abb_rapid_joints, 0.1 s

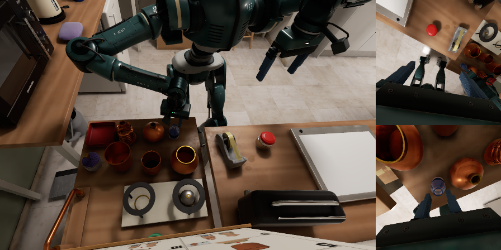R joints 60 75 -81 134 70 -81 91, 299 -277 108, -1 -1 -100, -50 -86 1, 36. L joints 122 11 -94 82 -59 97 -107, 416 -11 420, 0 0 -100, 0 -100 0, 110. Torso joints 404. Base. Camera 688 -442 732, -48 29 -83, 37 92 10
T_ROB_R: MoveAbsJ [59.6,74.8,-81.1,134.1,70.2,-81.4,90.5], vmax, fine, tool0;
T_ROB_R: g_MoveTo 36.1;
T_ROB_L: MoveAbsJ [122.4,10.6,-93.5,82.3,-58.7,96.7,-107.4], vmax, fine, tool0;
T_ROB_L: g_MoveTo 110.0;
Set_torso [403.5];
Set_base [0.0,0.0,0.0];

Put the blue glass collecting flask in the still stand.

T_ROB_R: MoveAbsJ [57.9,74.0,-82.1,133.2,68.0,-79.9,90.7], vmax, fine, tool0;
T_ROB_L: MoveAbsJ [122.4,10.6,-93.5,82.3,-58.7,96.7,-107.5], vmax, fine, tool0;
Set_base [-0.1,-0.1,0.0];
